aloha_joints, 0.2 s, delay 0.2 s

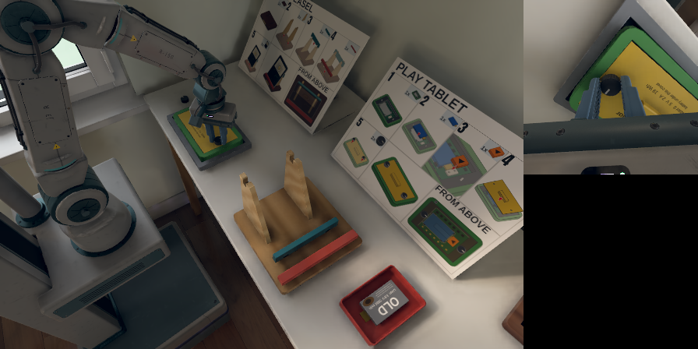R joints -4 9 -1 126 0 45 -38, 429 17 806, -1 0 -100, -65 76 0, 24. Torso joints 333. Camera 173 -568 1473, 34 49 -80, 81 -58 -2
[-0.063, 0.162, -0.018, 2.200, 0.002, 0.788, -0.661, 0.22, 0.333]

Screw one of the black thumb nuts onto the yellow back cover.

[-0.166, 0.165, -0.126, 2.198, 0.022, 0.789, 0.280, 0.00, 0.333]
